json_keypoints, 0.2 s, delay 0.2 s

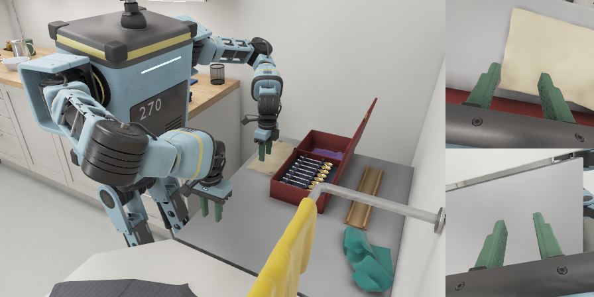R 327 -109 101, 1 0 -100, -100 0 -1, 34. L 302 309 71, -1 0 -100, 1 100 0, 49. Base. Camera 747 -718 750, -45 73 -50, 86 51 -2
{"right": {"points": [325.7, -108.6, 220.8, 353.8, -108.7, 101.0, 299.8, -108.7, 100.6]}, "left": {"points": [303.2, 309.6, 191.0, 302.1, 343.8, 71.0, 301.6, 274.8, 71.1]}, "base": [0.0, 0.0, 0.000]}

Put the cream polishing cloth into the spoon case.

{"left": {"points": [302.4, 306.8, 178.1, 301.2, 342.0, 58.3, 300.7, 273.1, 57.9]}, "base": [-0.1, 0.0, 0.000]}
